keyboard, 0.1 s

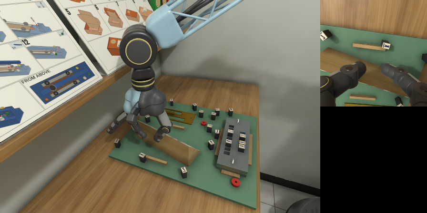R -63 377 403, -2 100 2, -94 -3 33, 24, tips 0 -25 176, 30 125 156, 0 23 178, -30 123 159. Camera 511, -4 56 83, 100 8 0

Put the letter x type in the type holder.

> a9 f14 s3 e3 x1
